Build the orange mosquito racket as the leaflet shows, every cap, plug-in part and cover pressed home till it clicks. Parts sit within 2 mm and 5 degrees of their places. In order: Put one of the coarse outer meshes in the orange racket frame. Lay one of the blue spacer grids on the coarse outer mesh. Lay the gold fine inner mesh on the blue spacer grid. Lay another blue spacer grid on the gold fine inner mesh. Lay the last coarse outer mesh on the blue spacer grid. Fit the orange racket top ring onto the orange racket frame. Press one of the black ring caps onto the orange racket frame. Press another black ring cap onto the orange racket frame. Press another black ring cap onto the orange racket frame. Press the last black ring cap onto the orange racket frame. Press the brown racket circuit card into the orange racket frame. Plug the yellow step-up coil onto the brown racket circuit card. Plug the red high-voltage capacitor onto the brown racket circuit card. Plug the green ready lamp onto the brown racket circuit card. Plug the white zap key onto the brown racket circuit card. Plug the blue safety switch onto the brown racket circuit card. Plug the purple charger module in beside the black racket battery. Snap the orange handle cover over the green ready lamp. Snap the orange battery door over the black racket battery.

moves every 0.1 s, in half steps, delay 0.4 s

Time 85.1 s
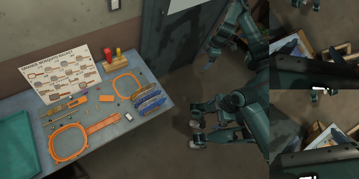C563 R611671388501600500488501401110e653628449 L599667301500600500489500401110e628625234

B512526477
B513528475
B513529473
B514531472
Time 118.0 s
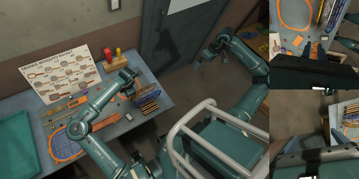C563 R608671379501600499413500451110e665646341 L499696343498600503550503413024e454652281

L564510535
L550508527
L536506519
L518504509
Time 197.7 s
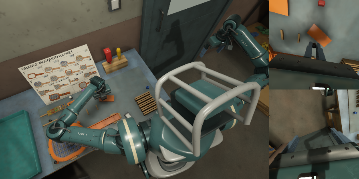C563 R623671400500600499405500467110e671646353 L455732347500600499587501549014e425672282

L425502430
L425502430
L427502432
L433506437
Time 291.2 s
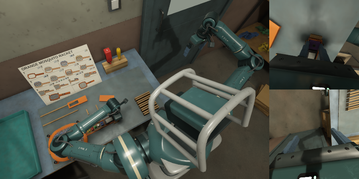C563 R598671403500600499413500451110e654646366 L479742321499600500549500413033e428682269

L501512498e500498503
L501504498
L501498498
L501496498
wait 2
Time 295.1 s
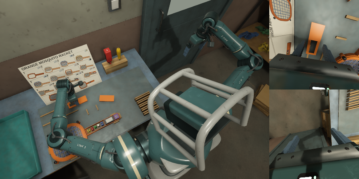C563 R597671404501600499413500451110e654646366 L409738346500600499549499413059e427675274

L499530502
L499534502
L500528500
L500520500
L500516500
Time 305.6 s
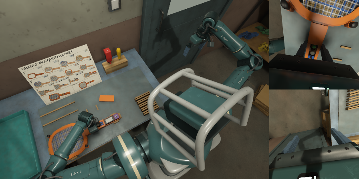C563 R597671404501600499413500451110e654646366 L446741302500600500450500587045e427669232

hold
L500500500
L500502500499500502510
L500502500499500502508
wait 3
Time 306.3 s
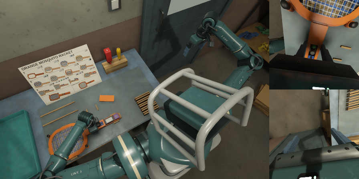C563 R597671404501600499413500451110e654646366 L446741302500600499450500587046e427669232

hold
L500476500
L502454504500502500506
L508448529500508500500
L514454557498516499500e485506557
L521472580498522499500e486520588
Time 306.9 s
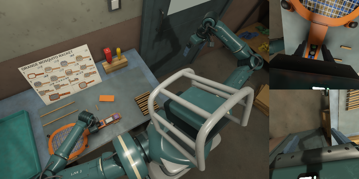C563 R597671404501600499413500451110e654646366 L446742302499600499450501587053e427670232

L525490594500526500500e492528606
L527500598500526500500
L527502601502528501500
L527506601503528500500
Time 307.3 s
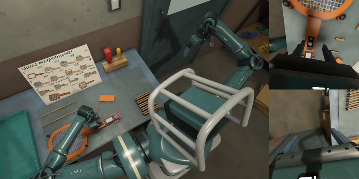C563 R597671404501600499413500451110e654646366 L448731308500600499456501590059e425669238

L527510598501528498500
L525514594500526500500
L521518586502522501500
L516526561502516501500
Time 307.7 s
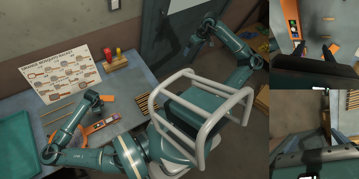C563 R597671404501600499413500451110e654646366 L453730329500600499475501597059e425675261

L508532535502510501500
L503524512
L500508503
hold
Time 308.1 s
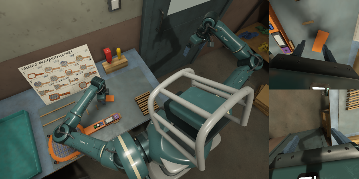C563 R597671404501600499413500451110e654646366 L458733350500600498494502600059e430679282

hold
hold
L500516500
L500530500
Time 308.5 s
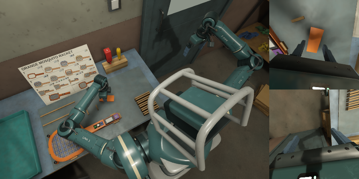C563 R597671404501600499413500451110e654646366 L459738355500600499498501600059e433681286

L502532501
L502528501
L500522500
L500516500
L500508500
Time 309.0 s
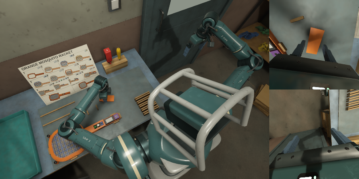C563 R597671404501600499413500451110e654646366 L459741355500600499498501600059e433682286

hold
hold
L500500500501500498460
L500500500501500498460
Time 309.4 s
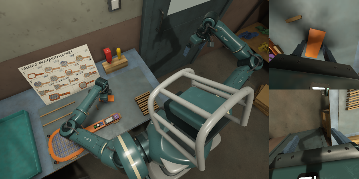C563 R597671404501600499413500451110e654646366 L459746355500600499498501600059e434684286

L500500500500500500460
L500500500500500500460
L500500500500500500490
L500500500500500500490
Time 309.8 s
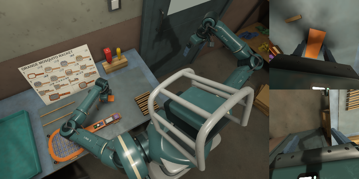C563 R597671404501600499413500451110e654646366 L459746355500600499498501600053e434684286

L500500500500500500490
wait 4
L500478500
L501452496500498500500
L506434479500492500500
L512434459500484500500
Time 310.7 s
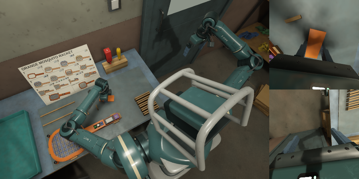C563 R597671404501600499413500451110e654646366 L459746355500600499498501600045e434684285

L521456432500476500500
L527486414499468502500
L529502406498464499500e482496439
L530506404498464499500
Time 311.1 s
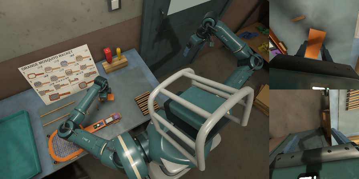C563 R597671404501600499413500451110e654646366 L460737353500600500496500600045e432681284

L529508406498466499500
L527512414498468499500
L520522439498478499500
L510530465498488499500
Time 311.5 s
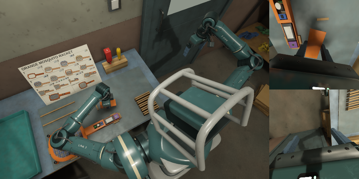C563 R597671404501600499413500451110e654646366 L466732336499600500474500596045e427679272

L504522485
hold
hold
hold
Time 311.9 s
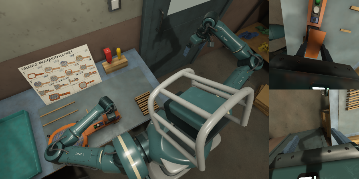C563 R597671404501600499413500451110e654646366 L472735319499600500453500588045e426680260

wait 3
L500506500500498500500
L498512499
L500512497
L500510500
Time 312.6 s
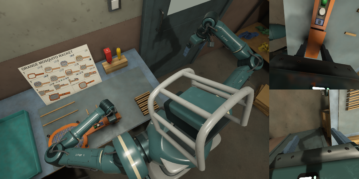C563 R597671404501600499413500451110e654646366 L472737317500600500451500587045e426681259

L500510500
L500510500
L500510500
L500512500
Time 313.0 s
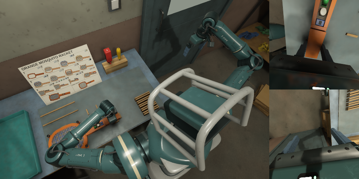C563 R597671404501600499413500451110e654646366 L472739316500600499450500587045e426681258

L500516500
L500520500
L500528500
L500532500
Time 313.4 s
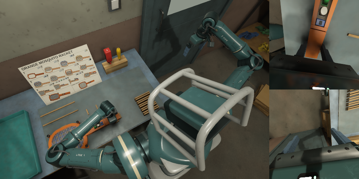C563 R597671404501600499413500451110e654646366 L472741317500600500450500587045e426682258

hold
hold
hold
hold
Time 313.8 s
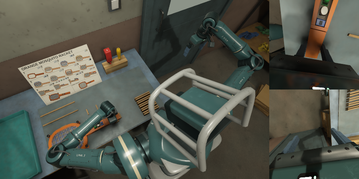C563 R598671403500600499413500451110e654646366 L472742316500600500450500587045e426682258

hold
L500522500
L500512500
L500504500
L500498500
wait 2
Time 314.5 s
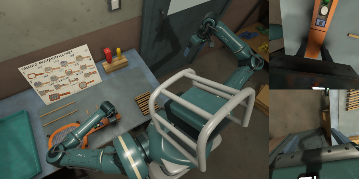C563 R598671404500600499413500451110e654646366 L472742316500600500450500587045e426683258

L500496500
hold
L500498500
hold
hold
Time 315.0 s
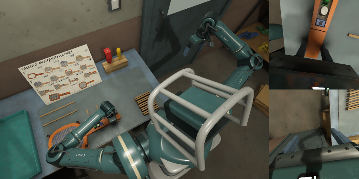C563 R597671404501600499413500451110e654646366 L472742316500600500450500587045e426683258

L500502500
L500504500499500502510
L500502500499500502508
L500502500500500500500
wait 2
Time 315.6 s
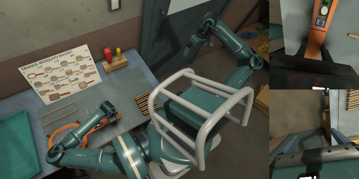C563 R597671404501600499413500451110e654646366 L472742316500600500450500587045e426683258

hold
L500478500
L497454498500500500527e493476499
L482440491e490462484
L464436481
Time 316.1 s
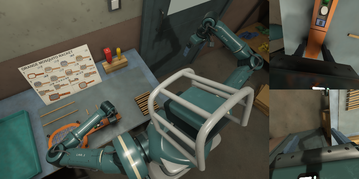C563 R597671404501600499413500451110e654646366 L472742317499600500450500587053e426683258

L442442470
L429454461
L423458459
L421458458
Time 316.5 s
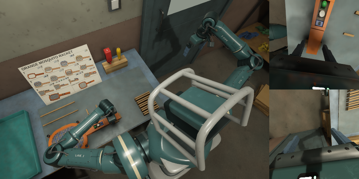C563 R597671404501600499413500451110e654646366 L471734316499600500450500587065e425678257

L422460456
L421460458
L421460458
L423460459
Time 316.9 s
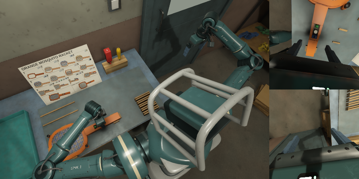C563 R597671404501600499413500451110e654646366 L456722308500600500450500587080e425669240

L427462460
L433466465
L448474472
L464482481
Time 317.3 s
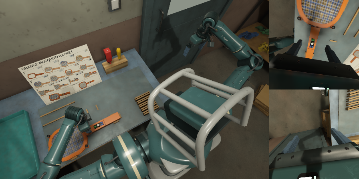C563 R597671404501600499413500451110e654646366 L439713298500600500450500587080e430661224

L480490489
hold
hold
hold
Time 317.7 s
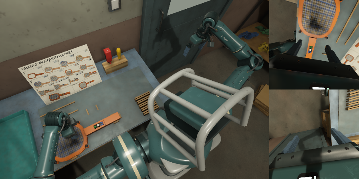C563 R597671404501600499413500451110e654646366 L426706290500600500450500587080e434657216

hold
hold
hold
hold
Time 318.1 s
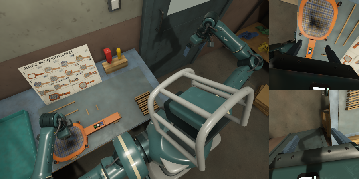C563 R597671404501600499413500451110e654646366 L423704288500600500450500587080e434657215

hold
hold
hold
hold
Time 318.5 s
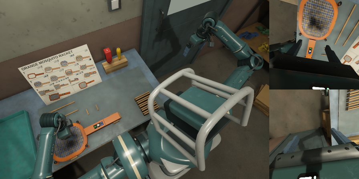C563 R597671404501600499413500451110e654646366 L423704288500600500450500587080e434657215

hold
hold
hold
hold
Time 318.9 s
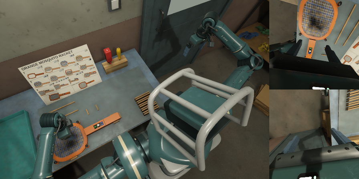C563 R597671404501600499413500451110e654646366 L423704288500600500450500587080e434657215

done
